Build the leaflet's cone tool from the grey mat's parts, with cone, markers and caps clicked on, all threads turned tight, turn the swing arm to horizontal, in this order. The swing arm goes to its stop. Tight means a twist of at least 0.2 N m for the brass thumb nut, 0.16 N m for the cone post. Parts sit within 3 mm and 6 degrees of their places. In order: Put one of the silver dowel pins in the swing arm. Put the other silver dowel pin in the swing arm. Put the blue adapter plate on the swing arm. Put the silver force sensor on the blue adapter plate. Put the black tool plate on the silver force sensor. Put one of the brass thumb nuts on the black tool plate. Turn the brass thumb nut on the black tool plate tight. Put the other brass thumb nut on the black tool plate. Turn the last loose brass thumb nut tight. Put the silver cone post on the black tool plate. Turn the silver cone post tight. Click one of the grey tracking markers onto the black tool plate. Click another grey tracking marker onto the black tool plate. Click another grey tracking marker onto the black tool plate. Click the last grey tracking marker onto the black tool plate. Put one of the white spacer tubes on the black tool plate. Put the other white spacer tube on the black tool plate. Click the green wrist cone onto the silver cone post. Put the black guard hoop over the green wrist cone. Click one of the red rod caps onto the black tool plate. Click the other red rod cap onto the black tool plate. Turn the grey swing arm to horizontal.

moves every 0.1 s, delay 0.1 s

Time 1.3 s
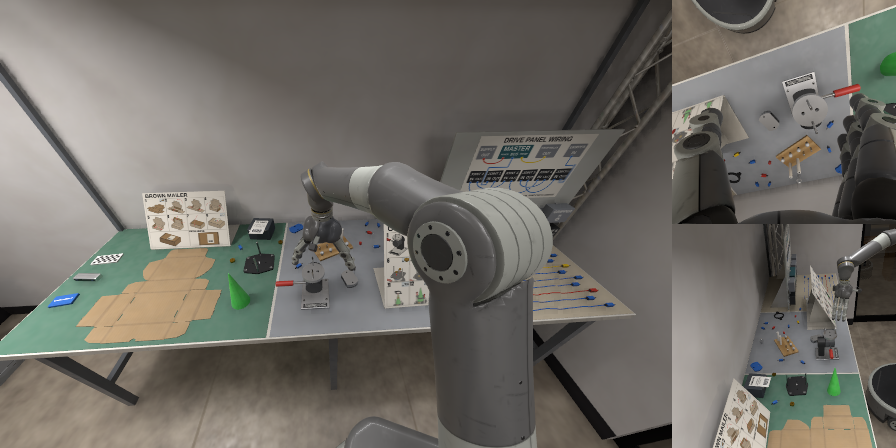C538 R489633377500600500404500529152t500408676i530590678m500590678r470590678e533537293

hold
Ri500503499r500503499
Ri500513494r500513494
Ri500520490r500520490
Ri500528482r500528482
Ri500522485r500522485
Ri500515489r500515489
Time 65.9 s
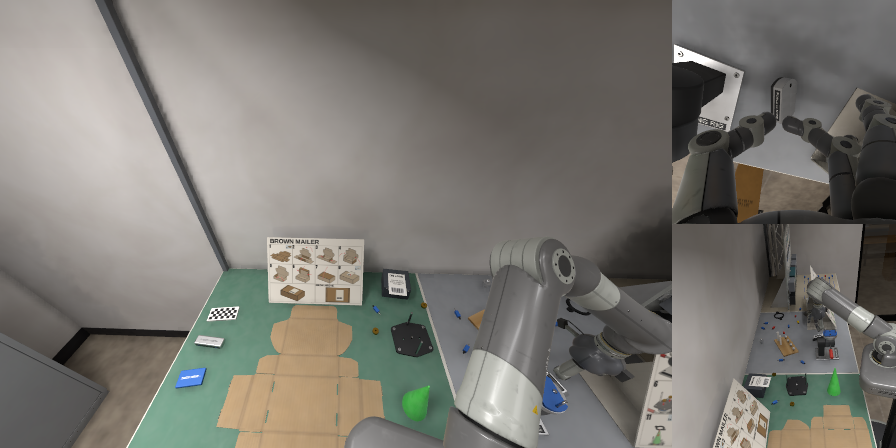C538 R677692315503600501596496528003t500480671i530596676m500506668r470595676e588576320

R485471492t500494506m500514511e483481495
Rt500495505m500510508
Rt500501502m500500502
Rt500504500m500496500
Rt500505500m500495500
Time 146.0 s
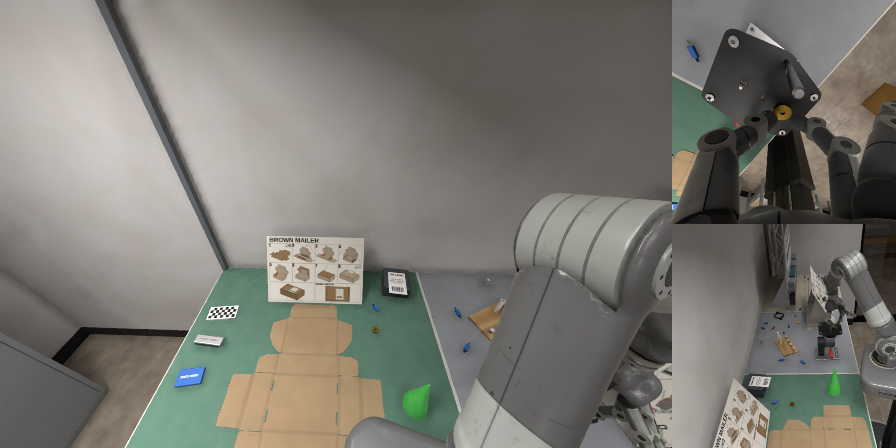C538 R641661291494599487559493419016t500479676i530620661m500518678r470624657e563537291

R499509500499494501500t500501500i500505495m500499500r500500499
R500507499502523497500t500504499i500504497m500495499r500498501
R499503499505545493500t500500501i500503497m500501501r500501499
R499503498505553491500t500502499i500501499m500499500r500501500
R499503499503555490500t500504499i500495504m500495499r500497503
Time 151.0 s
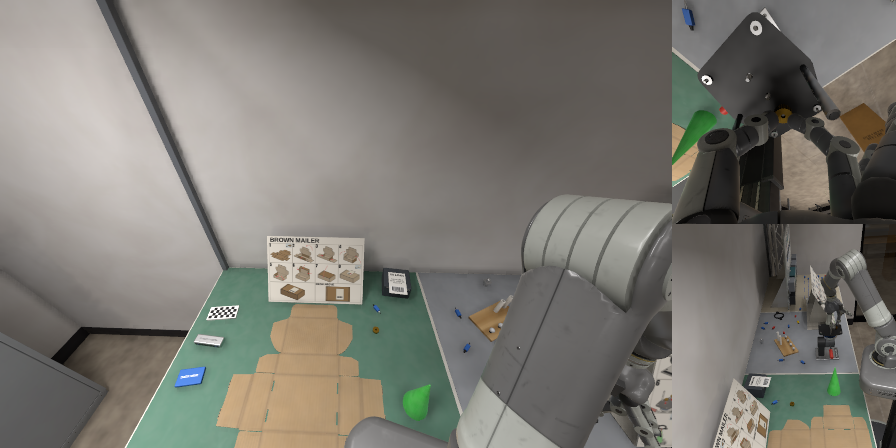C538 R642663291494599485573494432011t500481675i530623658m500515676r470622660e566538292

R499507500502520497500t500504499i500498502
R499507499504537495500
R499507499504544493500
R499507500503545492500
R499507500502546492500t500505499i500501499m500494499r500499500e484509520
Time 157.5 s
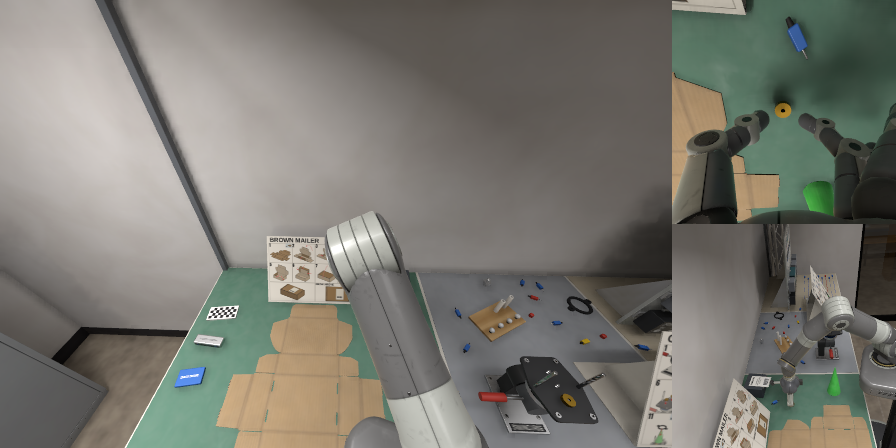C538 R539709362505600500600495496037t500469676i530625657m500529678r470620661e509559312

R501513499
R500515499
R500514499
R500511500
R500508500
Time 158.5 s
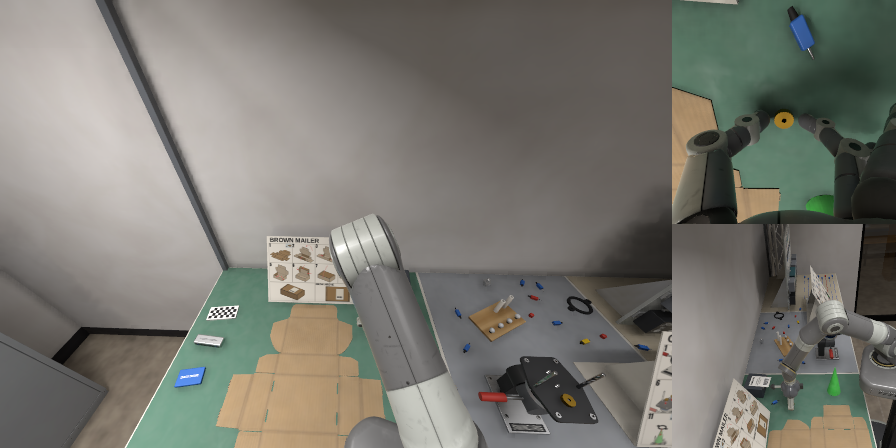C538 R539717362504600500600496495037t500469676i530625657m500529678r470620661e510563317

Rt500504500m500495500
Rt500504500m500495500
Rt500504500m500495500
Rt500504500m500495500
Rt500504500m500494500
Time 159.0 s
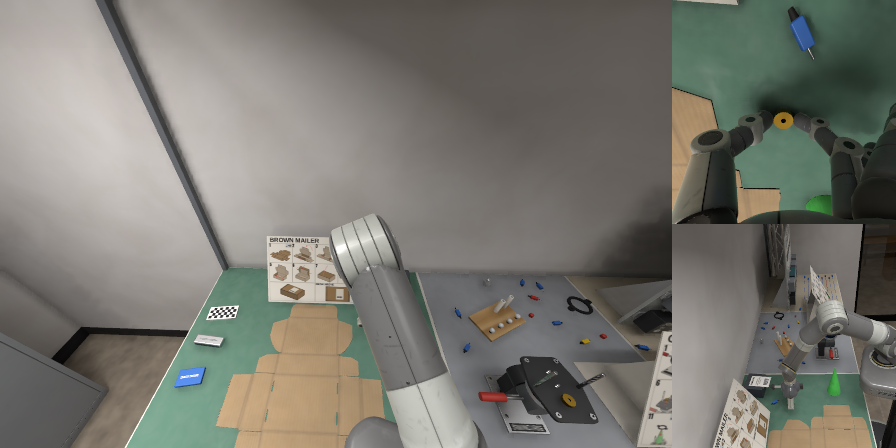C538 R538717362504600500600496495025t500474676i530625657m500522678r470620661e510563317

Rt500499500m500498499
R501502499t500505498i500497503m500490496r500503497
Rt500511496i500493506m500482492r500499500
Rt500515494i500493506m500477490r500496503
Rt500515495i500492506m500479491r500495504
Ri500492506r500496503
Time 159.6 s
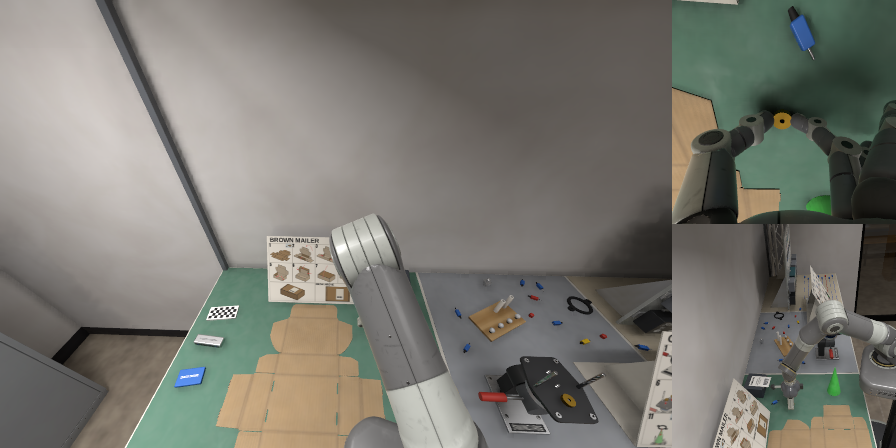C538 R538717362504600500600496495020t500475675i530620661m500518677r470615665e510563317

Ri500492506r500497502
Ri500492505
R501500500i500492505r500499501
R501498500i500492505
R501494499i500492505
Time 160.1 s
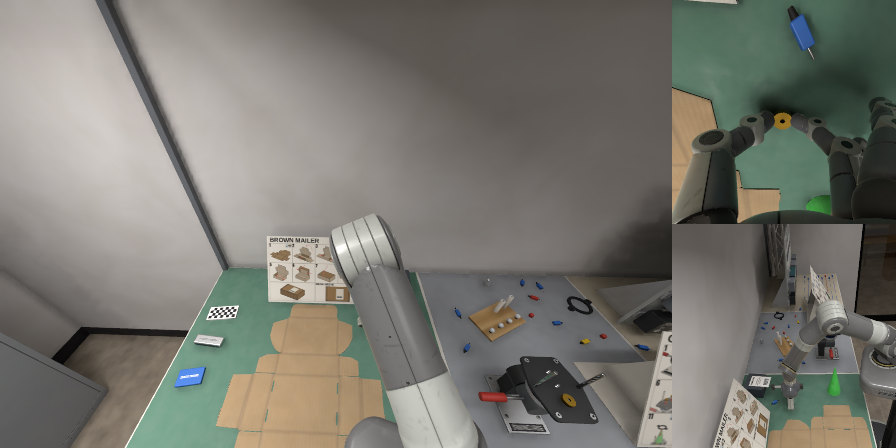C538 R539717361504600500600496495019t500476675i530608670m500518677r470607671e510564317

R503485498500498500500
R507477497500496500500
R514473495500492500500
R521471493500488500500
R530469490499483500500
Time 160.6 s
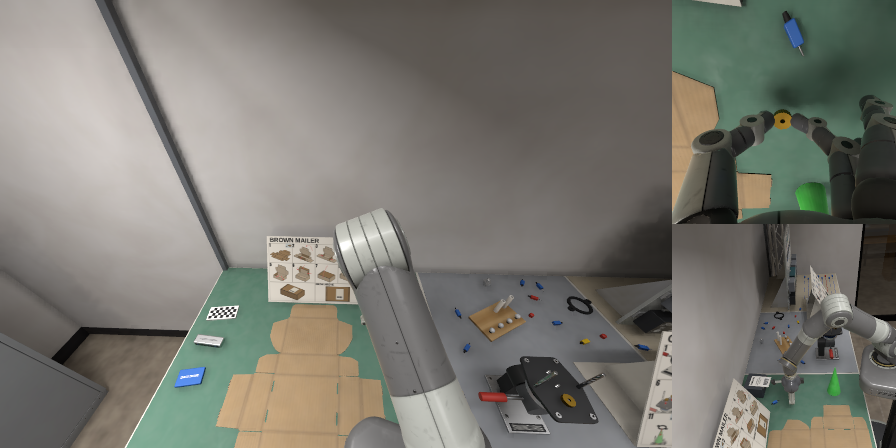C538 R542708360505600501600495502019t500476675i530600674m500518677r470608670e513556312

R535469488499480500500
R536471487499479500500
R537472487499479500500
R538473487500478500500
R538475486500477499500
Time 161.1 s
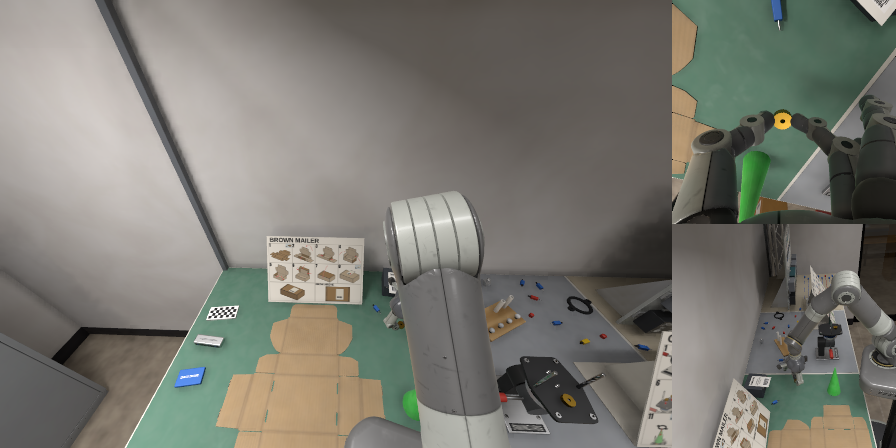C538 R560691353504600502592496539019t500476675i530600675m500518677r470608670e529543301

R538476486499478499500
R538476487499478500500
R538477487499477500500e520490482
R538478486499477500500
R538479486500477499500
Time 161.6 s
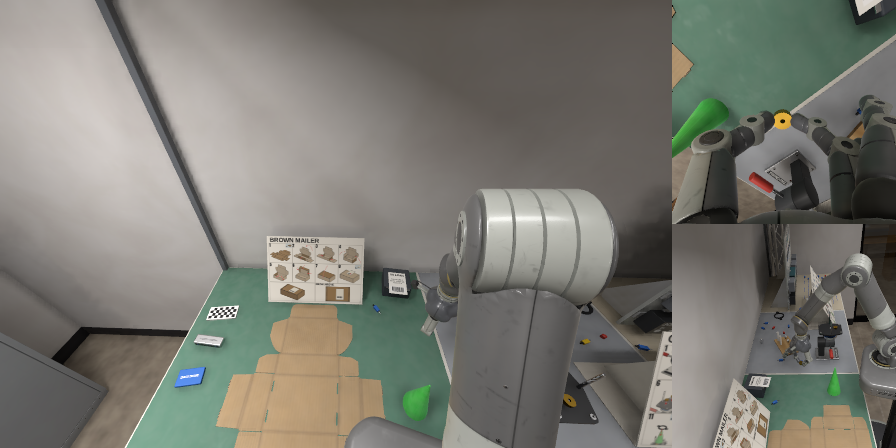C538 R581678346503600504566495575019t500476675i530600675m500518677r470608670e543534289

R539479486500477499500
R539480486499477500500
R539481485499477500500
R539482485499477499500
R539482484500477499500
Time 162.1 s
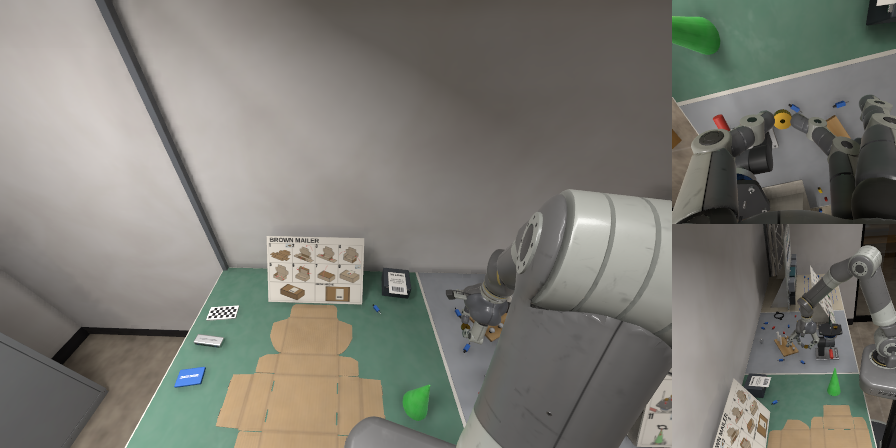C538 R603666337501600505527495596019t500476675i530600675m500518677r470608670e553531280

R539484482500477500500
R539486480499477500500
R538488478499476499500
R536490475500476499500
R534494471500478500500
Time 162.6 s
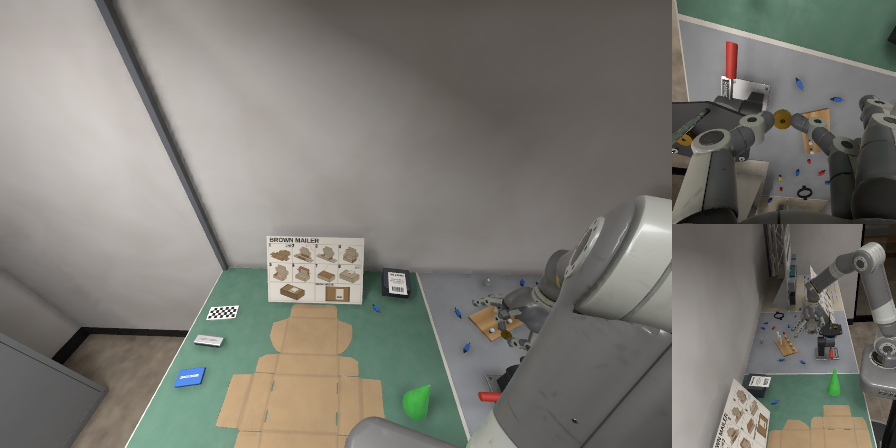C538 R624658327499600505482495598019t500476675i530600675m500518677r470608670e561530275

R531497469499479500500
R526501470499481499500
R520505473500485499500
R513509479500490500500
R509512485500493500500
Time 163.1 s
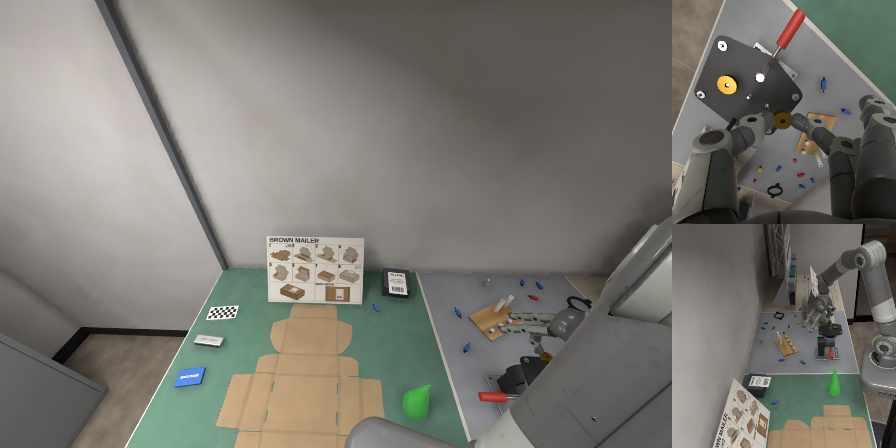C538 R639657311498600504447495585019t500476675i530600675m500518677r470608670e568531273

R504508493
R501502498
R500499500499500499500
R500500500
hold
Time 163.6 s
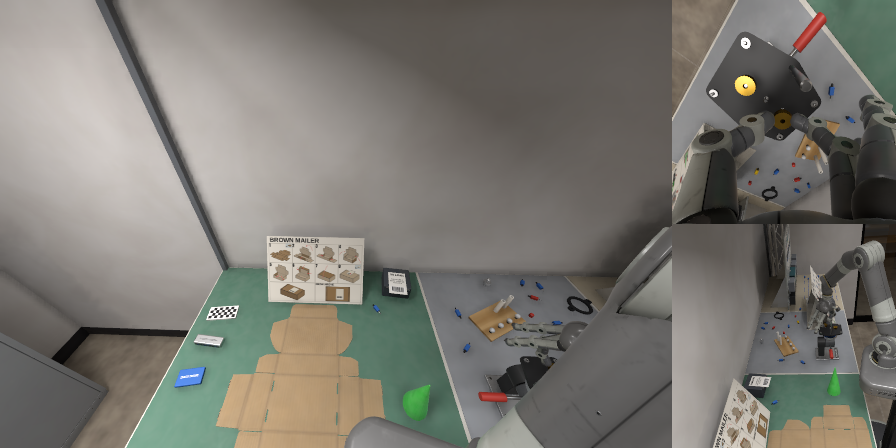C538 R642660307498600504441496581019t500476675i530600675m500518677r470608670e571532273

hold
hold
R499502501
R499504501
R500506501
R500507500
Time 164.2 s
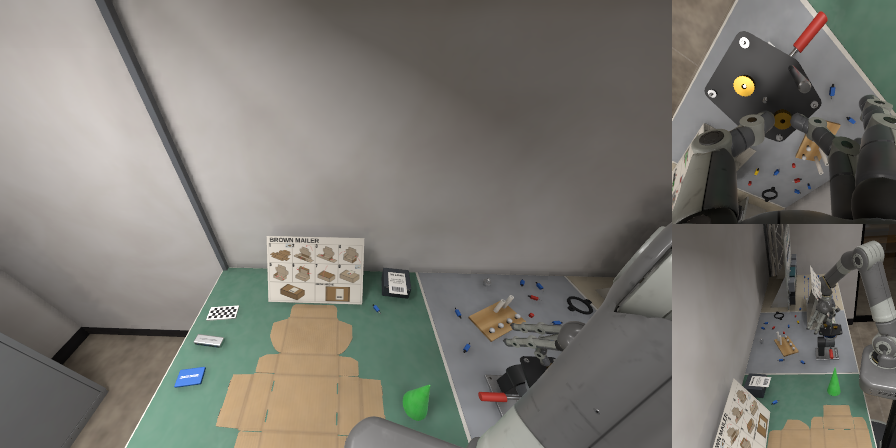C538 R642661307498600503441496581019t500476675i530600675m500518677r470608670e571532274

R500506500
R500505500
hold
hold
hold
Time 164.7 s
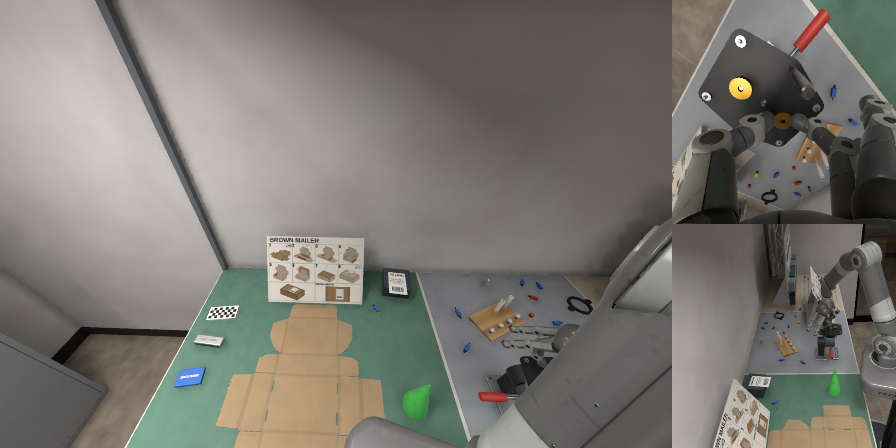C538 R642664307498600503441496581019t500476675i530600675m500518677r470608670e572533275

hold
hold
R500501500501518500500
R500501500501533500500t500511496m500485494e494501507
R500500500500523500500t500504499m500495499
Rt500499500m500501500
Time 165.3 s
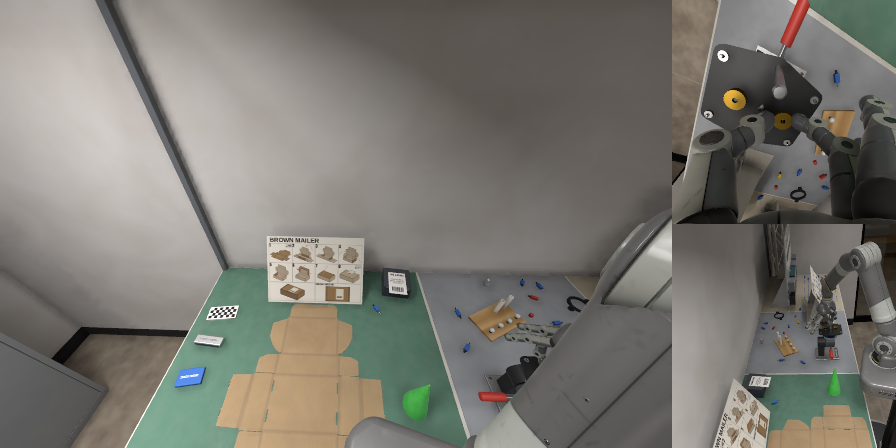C538 R642664307499600505467495594020t500476675i530600675m500519677r470608670e571533276

R500501500500501500500t500498500m500502500
Rt500497500
hold
R499499500t500497501i500525482m500497500r500516487
R499492499502500497500t500503500i500523484m500493498r500515488
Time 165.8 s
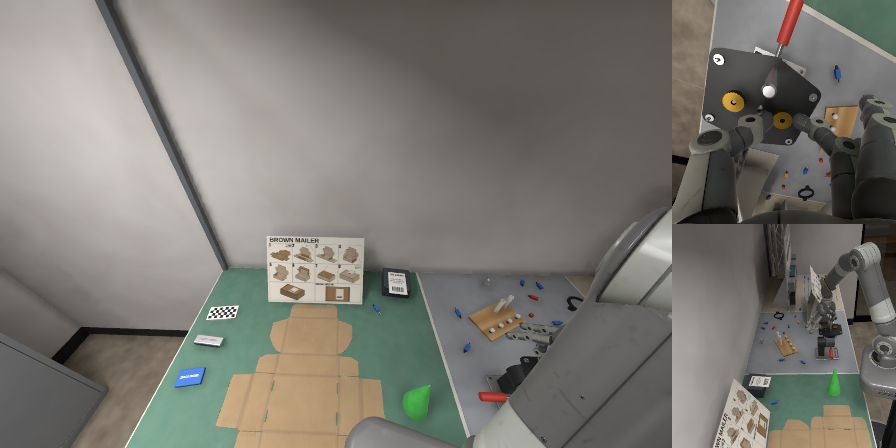C538 R642664307499600504470496595023t500475674i530600675m500521678r470608670e570533277

R500485498504498494500t500509498i500512492m500485495r500508493
R499487497504486494500t500512497i500495504m500482493r500494504
R499496498503474495500t500510497i500492506m500488495r500492506
R501501499503469495500t500509498i500492506m500491497r500492506
R501501500503471495500t500496503i500511491m500511506r500510492
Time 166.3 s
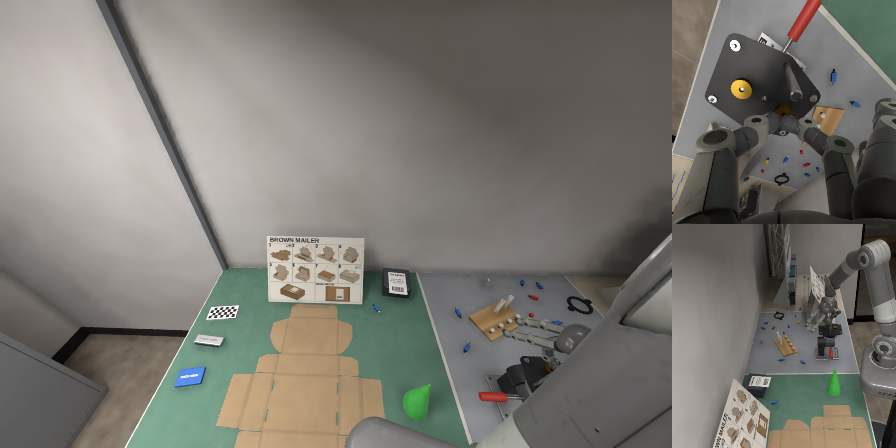C538 R642660306506599511446494584000t500483673i530613666m500504672r470614665e566530269

R499505499502482497500t500497502i500510492m500506504r500509493
R499509500501497500500t500497503i500511491m500511505r500511491
R501507502499516503500
R502505501497533505500t500498501m500506503
R501505502496542507500t500502499i500499500m500501501r500498502
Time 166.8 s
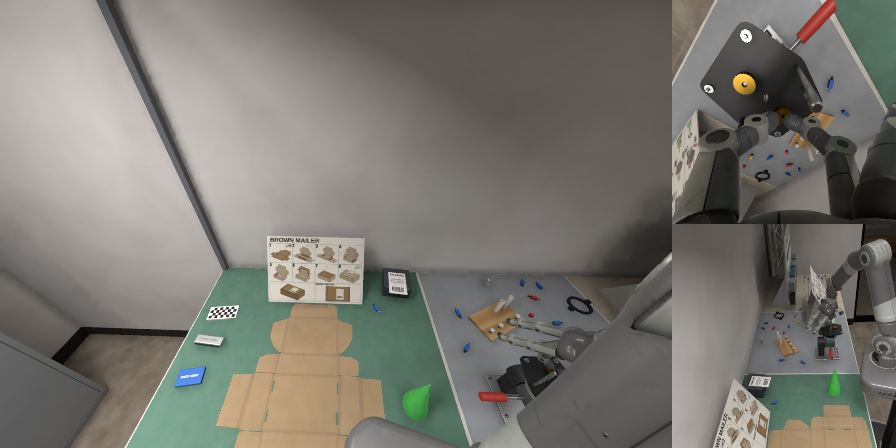C538 R642661307506599513441493581006t500481676i530624657m500510675r470624657e568530269

R502505502496549509500t500503499i500495505m500498501r500493506
R502504501498554510500i500493506m500499501
R502504500500555510500t500504499i500492506m500498501r500492506e504508520
R502504499502555510500t500503499i500492506m500500501r500492506e504507517
R501504499504555510500i500492506m500501501r500492506e503504510
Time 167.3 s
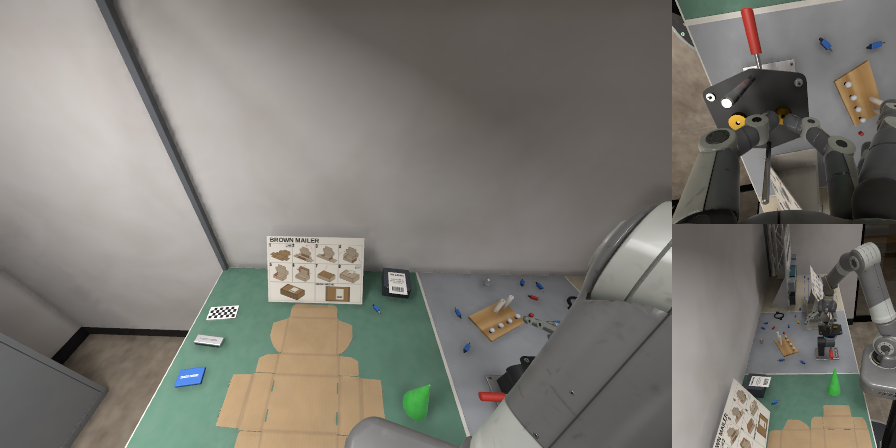C538 R642662307497600509534493594004t500482675i530616664m500509675r470616664e569533278

R500502499505546508500t500502499r500495504e501502503
R499498499503525504500t500501500i500502499m500505502r500502498
R499494500500499500500t500498501i500510492m500508503r500511492
R500495501497471495500t500496501m500509503r500513489
R500498502495453492500t500497501i500509493m500506502r500510492
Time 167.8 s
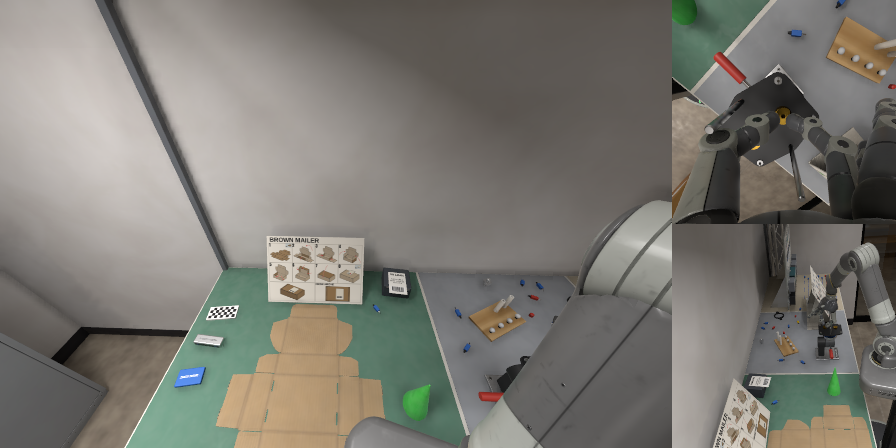C538 R642660306495599514569493572009t500482675i530617664m500514677r470618663e568533278

R499500502495447491500i500506495
R499500501497447490500r500505496
R499500499499447490500
R499499499501450490500r500502498
R499500499503456492500
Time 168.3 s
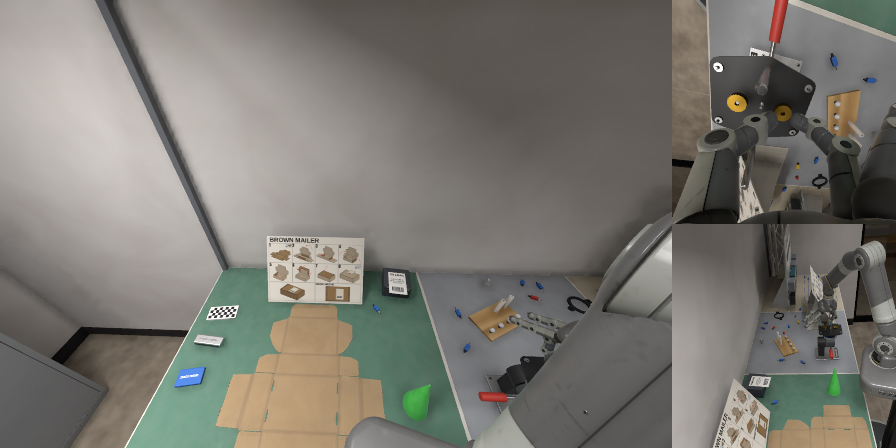C538 R642660307504600508475493597015t500480676i530625657m500518678r470625657e567531273

R499500499504460493500
R500502499503469495500t500502499m500497499r500499501
R500507499502485498500t500505498i500498502m500493497r500496503
R500509500500504501500t500502499i500499500m500498499r500499500
R500506501498524503500t500504499i500498501m500495498r500497502
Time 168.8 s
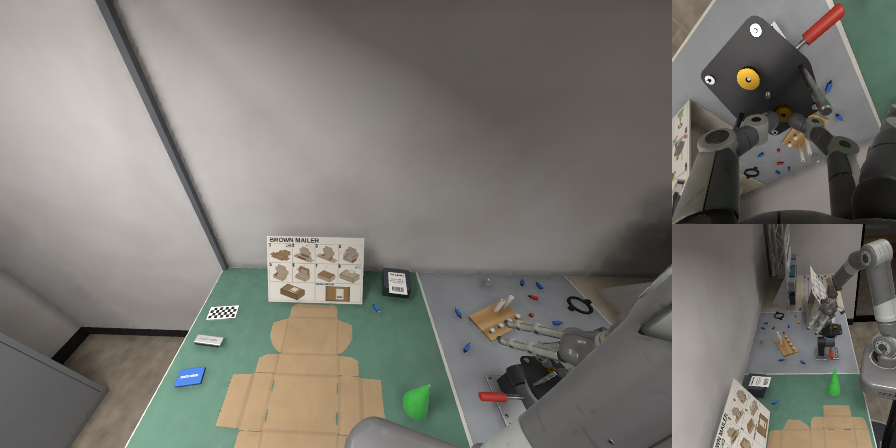C538 R642662306506599515429494570010t500482675i530624658m500515677r470622659e567529267

R500503501496537505500t500506498i500495504m500491497r500494505e498504519
R501503502496545508500t500510497i500494505m500485495
R501503502497552510500i500494504m500484494r500492506
R501503500499555511500t500508497i500495503m500486495r500492506
R501504499501555511500t500503499i500496503m500489496r500492505
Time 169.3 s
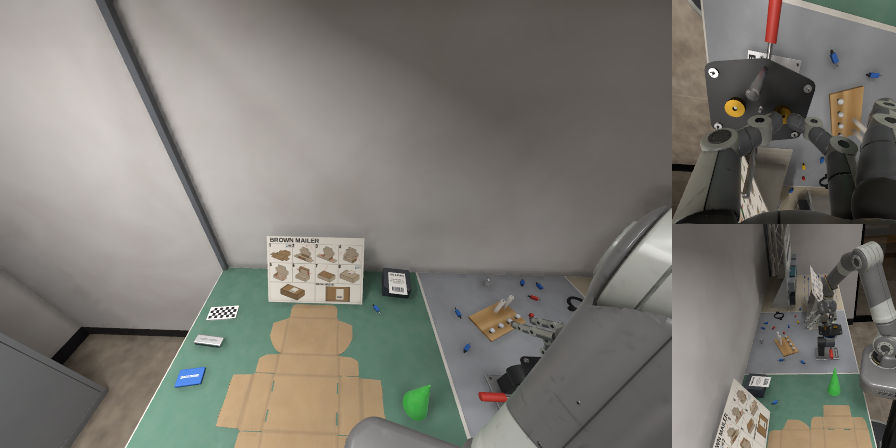C538 R642662307501600507501493600004t500486673i530611668m500514677r470615665e568532275

R501504498504555510500t500501500m500493497r500492505
R500504498506554509500t500499500i500502499m500495498r500492505e501504508
R499500499504538506500t500499501i500504497m500497499r500498502
R499495500t500496502i500509493m500501500r500509494
R499494501499488498500t500494502i500509493m500504501r500516489
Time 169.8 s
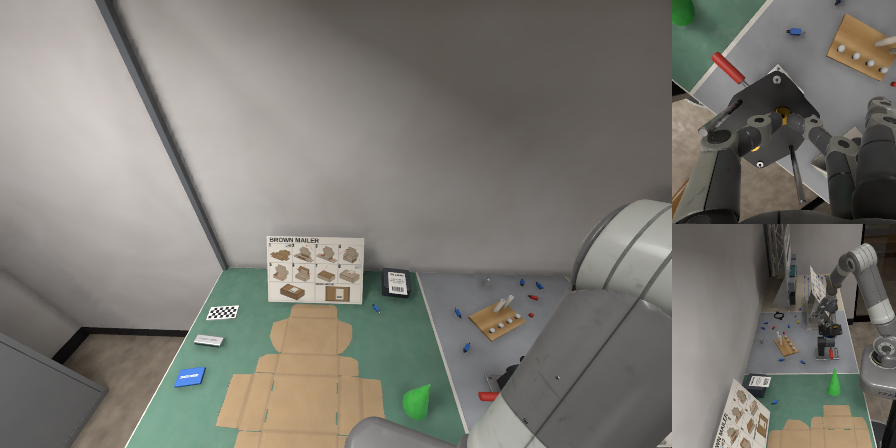C538 R643662306495599515575494566005t500486673i530608670m500514677r470605671e569534281

R499496501496462494500t500494502i500510492m500505502r500515489
R499499502495449491500i500510491m500504501r500511491
R499500502496446490500
R498499500498447490500i500505496m500501500
R499499499500448490500
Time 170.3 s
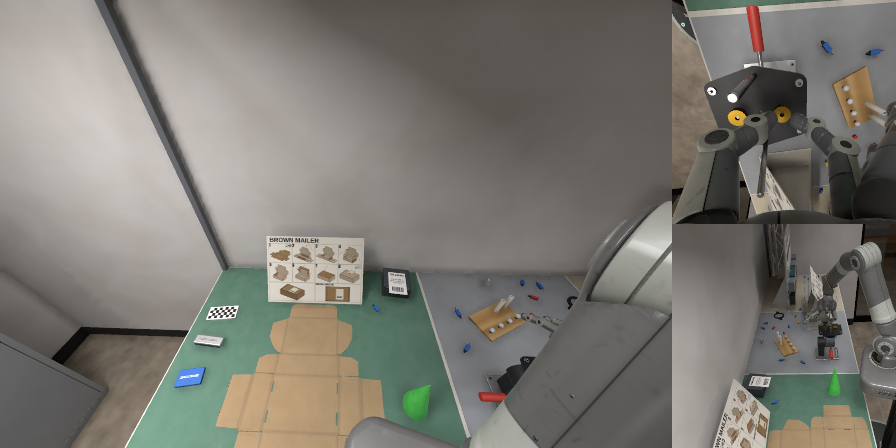C538 R642660307500600507507493600015t500480676i530623658m500518678r470624657e568532277

R499500499502452491500
R499500499503457492500
R499500498504462493500t500502500m500498500
R500504499503476496500t500503499i500499501m500496499r500499501
R500510500501493499500t500502500i500499500m500499500r500501500
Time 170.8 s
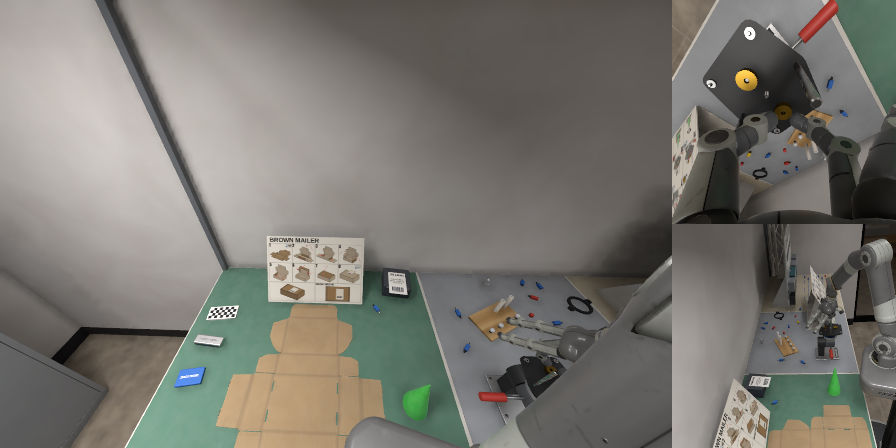C538 R642660306507599515430494572014t500480676i530625657m500517678r470624657e566529267

R501508501498514503500
R500503501497532505500i500501499m500501501
R501504502496542507500t500501500i500503497m500499500r500499501e499506521
R501504502497549509500t500504498i500502498m500495498r500495504e501508525
R501504501498553510500i500498502r500493506
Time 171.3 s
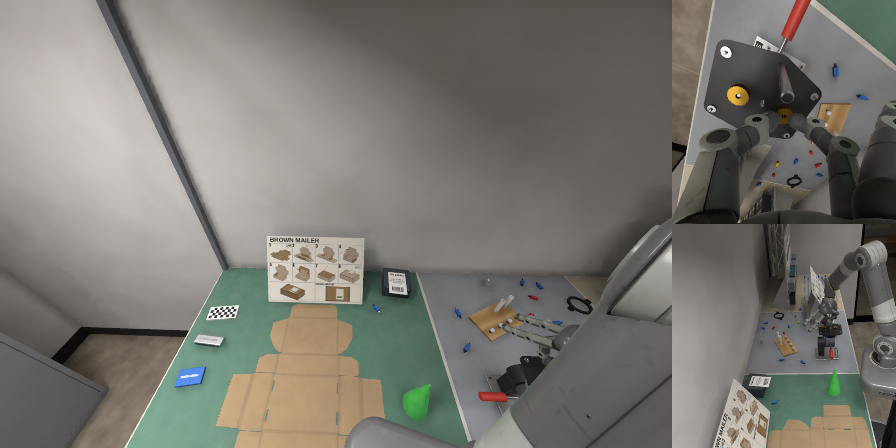C538 R642662307504600509470493595011t500481676i530621660m500516677r470625657e567531273

R501503500500555511500i500496503r500493506
R501503500502555511500t500505499i500496503m500494499r500492506
R501503499504555510500i500496503m500493498r500492506
R500503499505548508500t500506499i500494504m500492498r500492506
R499503500504528504500t500507498i500494504m500491497r500492505
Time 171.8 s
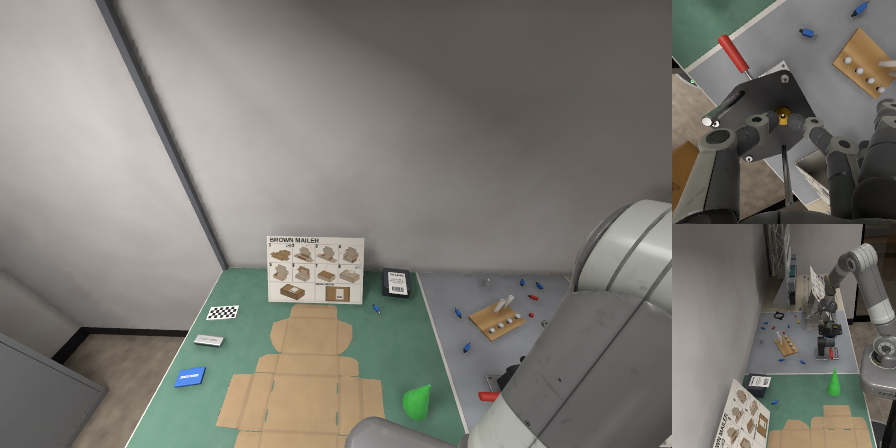C538 R643662306495599513567493574009t500482675i530615665m500514677r470613666e569534280

Rt500507497i500494504m500490496r500493505
Rt500506498i500492505m500492497r500493504
Rt500504499i500492505m500494498r500493504
R500502501r500496502
R500497501t500501500i500504497m500497499r500505497
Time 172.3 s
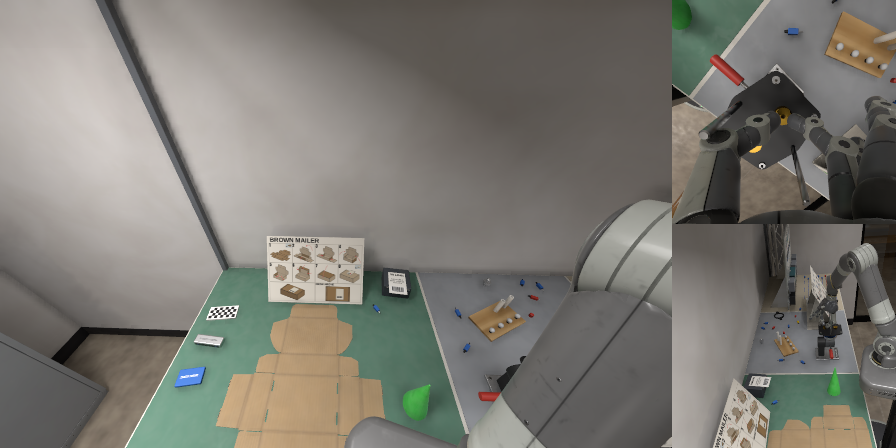C538 R643662306495599516577493563008t500484675i530604672m500514677r470603673e569534280

R499494502499494499500t500498501i500514490m500502501r500516489
R499495502496473496500t500495501i500516489m500505501r500520486
R499497501495454493500i500515488m500506502e499499500
R500499501495447491500i500510492r500509492
R499500501497446490500
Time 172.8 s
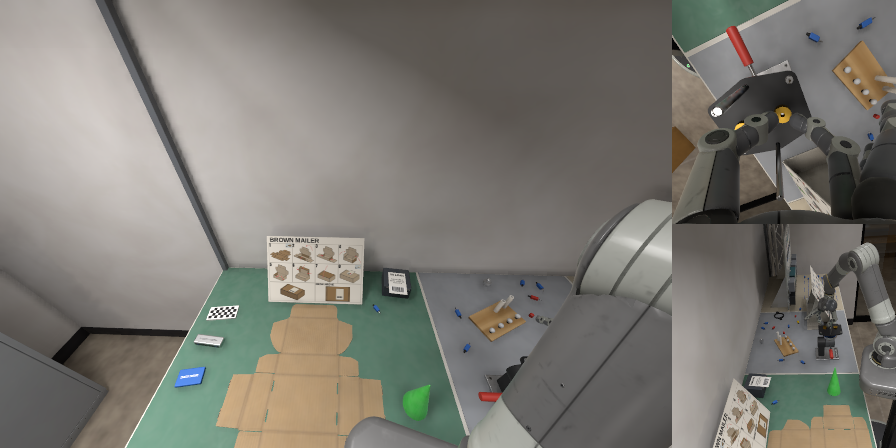C538 R642660307497600509538493592014t500480676i530620661m500518678r470622660e568533279

R498500499499446490500
R499500499501448490500r500502499
R499500499503453491500
R499500499504458493500
R500503499503470495500t500501499m500497499
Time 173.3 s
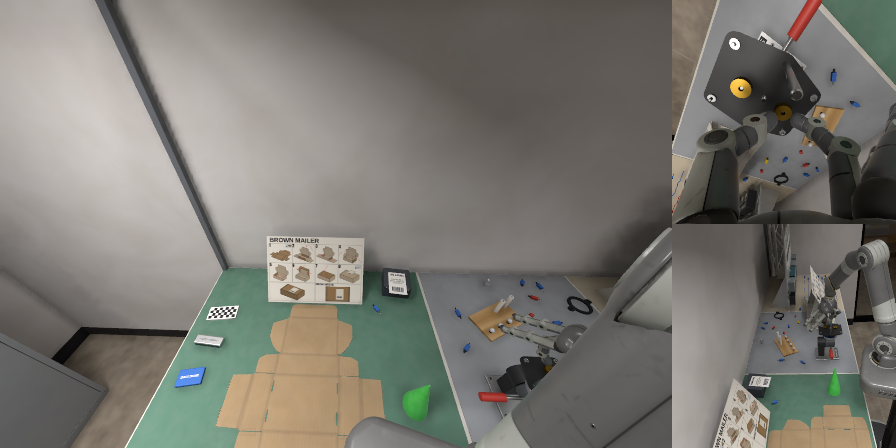C538 R642660306506599512443494582016t500479676i530625657m500518678r470626656e566530270

R500508499502486498500t500505498i500496503m500492497r500497502
R500509501500506501500t500502500i500500501m500497499r500499500
R501504501498526504500t500504499i500496503m500494498r500498501
R501503501496538506500i500495504r500499500
R501503502496546508500m500495499e499507523
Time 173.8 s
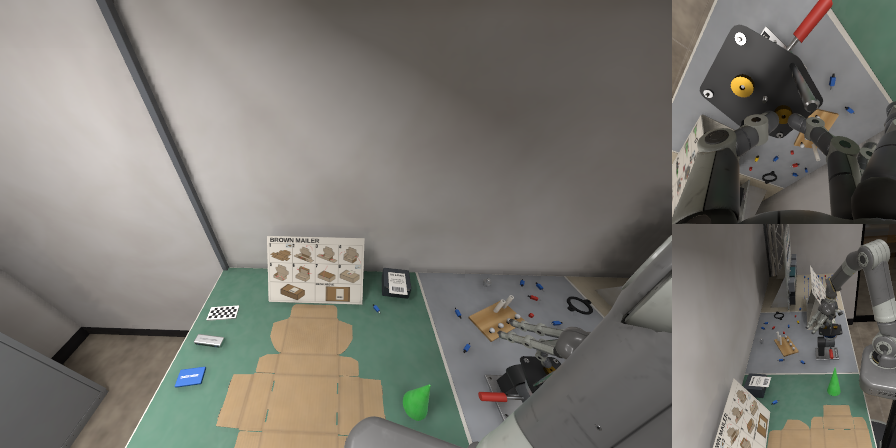C538 R642662307506599512448493585011t500481675i530622659m500515677r470618663e568530270

R502503501497552510500i500495504m500495499r500502499
R502503500499555511500t500504499i500495504m500494498r500502498
R502503499501555511500t500505499i500494505m500493498r500501499
R501503499504555510500t500506498i500493505m500491497r500498501
R500503499505554509500i500493505m500491497r500494504e500504508
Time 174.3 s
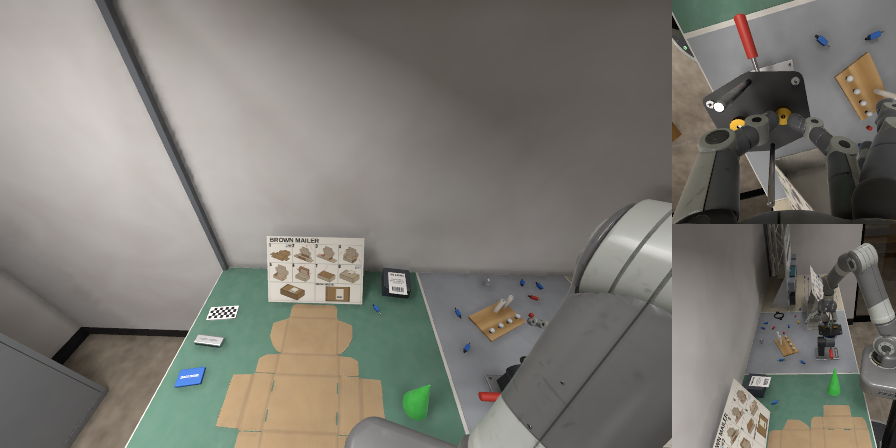C538 R643662307496599510544493590009t500482675i530614666m500514676r470616664e569534280

R500499499504537506500t500504499i500498501m500494498r500497502
R499494500501513502500t500501500i500507495m500499500r500505496
R499494501498484497500t500497501i500514489m500504501r500511491
R499496501496459494500t500495502i500514490m500507502r500511491
R500499501495448492500
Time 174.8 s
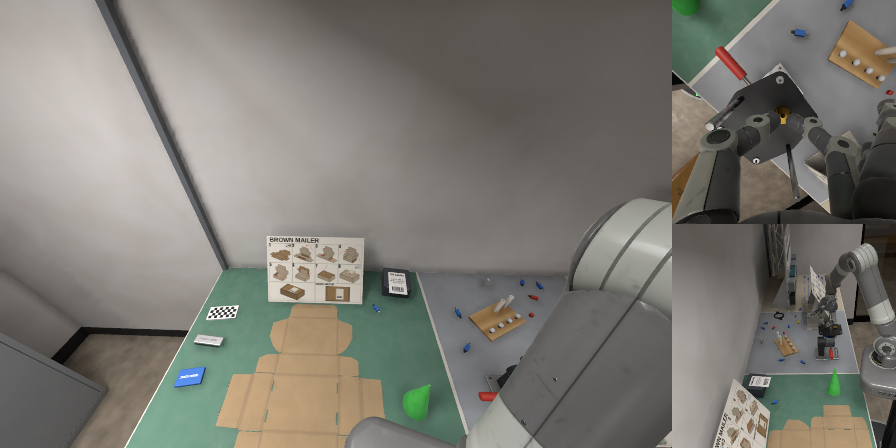C538 R642660307495599513562493578008t500483675i530618662m500514677r470620661e568533280

R499500501496447490500
R498500500498446489500
R498500500500446489500t500499500
R499500499502451491500
R500500499504457493500
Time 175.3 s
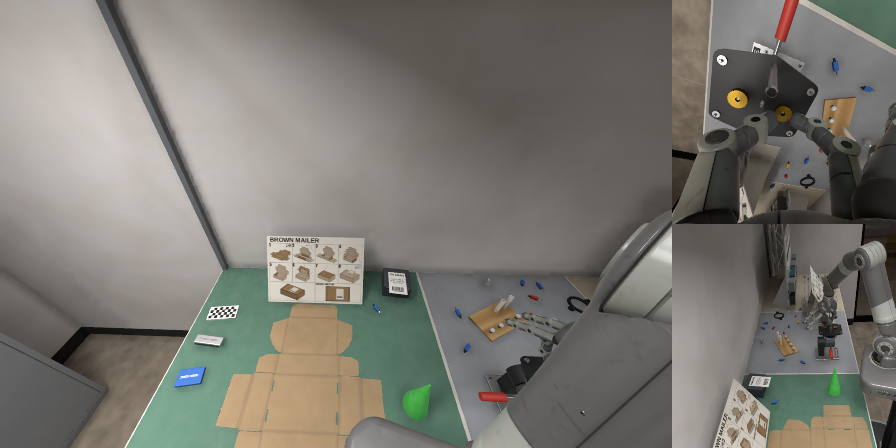C538 R642660307505600509464494593016t500480676i530624657m500518678r470624657e566531273

R500501499504464494500t500501500
R500505499502479497500t500504498i500499501m500495498r500499502
R499509500500498500500t500501500i500501500m500499500r500501500
R500507501499519503500t500505499i500498502m500493498r500498502e500503513
R500503501497534505500i500494505r500496503
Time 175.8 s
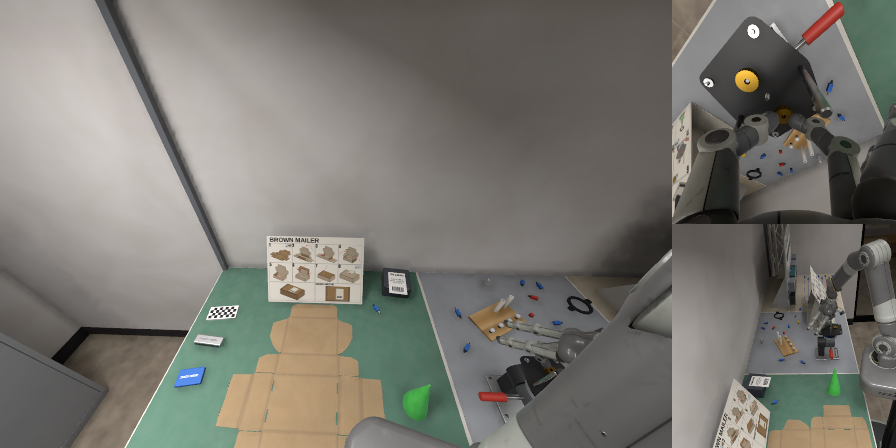C538 R642662306507599514433494574012t500481675i530625657m500516677r470624657e567530269

R501503502496543507500i500495504r500495504
R501503501497550509500t500504499i500498502m500494499r500494505
R501503501499553511500t500505498i500501499m500493498r500492506
R501504500501555511500t500506498i500499500m500492497r500492506
R501504500502555511500t500507498i500498502m500491497r500492506
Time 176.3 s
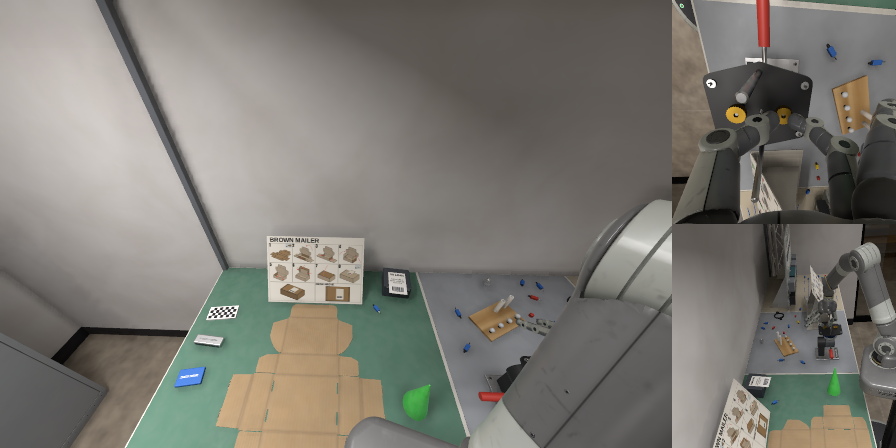C538 R642662307499600508516493599009t500482675i530616665m500515677r470616664e567532278

R500503499505555510500t500506498i500497502r500492505e502505512
R500501499505545507500i500501499m500492497r500495503
R499496500503523504500t500502499i500505496m500497499r500504497
R500494501500496500500t500497501i500510492m500502501r500514490
R499495501496468495500t500493502i500511491m500505502r500515489
